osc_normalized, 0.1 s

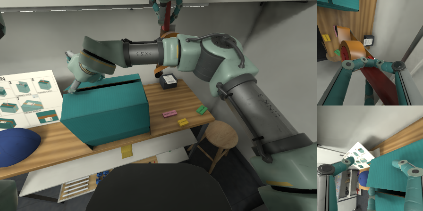R 508 308 1143, 50 71 -50, -30 -40 -87, 105, tips 0 -50 147, 46 41 146, -57 39 146. L 608 -20 1299, 57 -3 -82, 52 79 34, 14, tips 0 14 143, 7 7 137, -16 -13 146. Base. Head 0 45. Camera 109 0 1373, 71 0 -71, 0 -100 0

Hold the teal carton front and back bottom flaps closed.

[-0.027, 0.009, 0.058, 0.008, -0.001, 0.107, -0.63, 0.000, -0.011, 0.000, 0.001, -0.038, 0.004, 0.007, 0.002, 0.000, -0.003, 0.002, 0.001, 0.000, 0.000, 0.000, 0.77, 0.000, 0.000, 0.000, 0.000, 0.000, 0.000, 0.000, 0.000, 0.000, 0.000, 0.000, 0.000, 0.000, 0.000]
